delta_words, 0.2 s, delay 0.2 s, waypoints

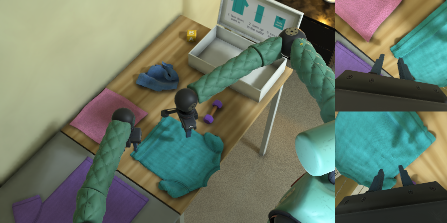R 13 1581 1028, 0 100 0, -32 0 95, 41. L -220 1598 957, 0 100 0, 100 0 -4, 38. Base. Camera 1670, -3 81 58, 100 4 0

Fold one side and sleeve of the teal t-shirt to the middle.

R right 24 up 3 near 60 cw 16 L left 1 near 2 ccw 16 close 3 B500500500
